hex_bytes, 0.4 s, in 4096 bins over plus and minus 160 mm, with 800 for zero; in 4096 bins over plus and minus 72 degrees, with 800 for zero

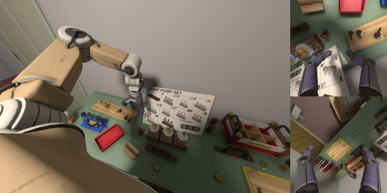R 407 267 -71, 0 100 0, -38 0 92, 126, tips 0 -74 146, 0 74 147. L -51 478 388, 1 100 0, -72 1 69, 37, tips 0 27 146, 0 -26 146. Base. Head 38 42. Camera 623, 0 67 74, 100 0 0

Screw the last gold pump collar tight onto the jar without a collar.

8038047FF8008008000008008008008008008008F7C9E900802802579B4E800800800800800800800800800800800
